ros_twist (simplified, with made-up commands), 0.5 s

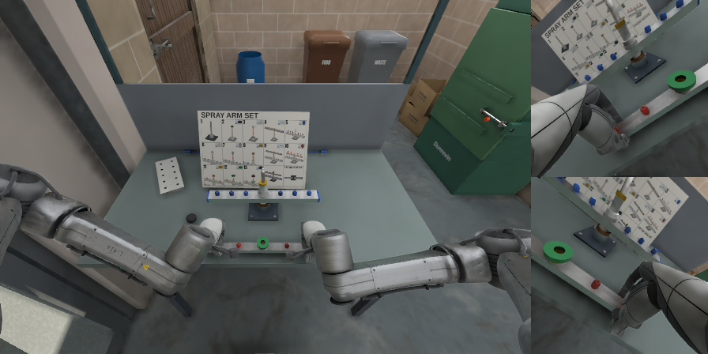R 464 -130 21, 0 0 -100, 100 -1 0, 11, tips 17 31 122, 19 68 124, 7 48 68, -11 47 60. L 468 136 33, 0 0 -100, -100 1 0, 11, tips 15 -30 134, 17 -67 136, 7 -48 68, -11 -46 60. Base. Head -1 45. Camera 137 -1 661, 71 -1 -70, -1 -100 0

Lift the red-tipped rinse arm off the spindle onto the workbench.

right_twist: {linear: {x: 0.000, y: -0.001, z: -0.020}, angular: {x: 0.00, y: 0.00, z: 0.00}}
right_gripper: {position: 0.000}
right_thumb: {thumb_x: -0.002, thumb_y: -0.016, thumb_z: 0.005}
right_index: {index_x: -0.004, index_y: 0.017, index_z: 0.008}
right_middle: {middle_x: 0.000, middle_y: 0.000, middle_z: 0.000}
right_ring: {ring_x: 0.000, ring_y: 0.000, ring_z: 0.000}
left_twist: {linear: {x: -0.001, y: 0.000, z: -0.020}, angular: {x: 0.00, y: 0.00, z: 0.00}}
left_gripper: {position: 0.000}
left_thumb: {thumb_x: 0.000, thumb_y: 0.026, thumb_z: 0.008}
left_index: {index_x: -0.004, index_y: -0.026, index_z: 0.009}
left_middle: {middle_x: 0.000, middle_y: 0.000, middle_z: 0.000}
left_ring: {ring_x: 0.000, ring_y: 0.000, ring_z: 0.000}
cmd_vel: {linear: {x: 0.000, y: 0.000}, angular: {z: 0.000}}
head: {pan: 0.00, tilt: 0.00}
